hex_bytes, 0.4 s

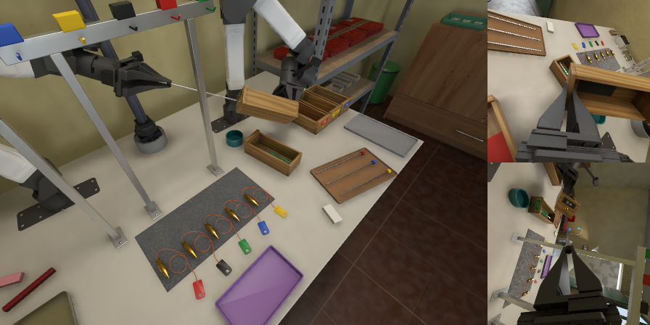R -207 279 540, 95 29 -12, 31 -93 22, 10. L 140 392 578, -13 51 -85, -94 -33 -6, 7. Camera 1301, -1 74 67, 100 2 0

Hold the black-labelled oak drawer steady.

800800800800800800EC581C8658008088067E2FFF
